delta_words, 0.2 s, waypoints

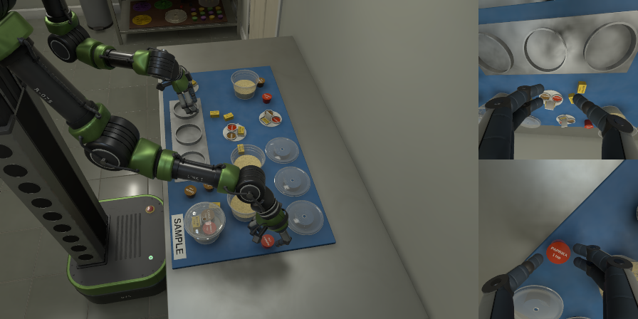R 103 927 450, 0 100 0, -87 0 50, 45, tips 0 -32 145, 12 31 146, -12 31 146. L -150 849 932, 34 94 -4, -1 4 100, 44, tips 0 31 145, 12 -30 146, -12 -30 147. Base. Camera 985, 1 78 63, 100 -2 0

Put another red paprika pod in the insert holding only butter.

R down 18 close 1t500500500i500500500m500500500 L right 0 open 1t500501500i500499500m500499500 B499501500
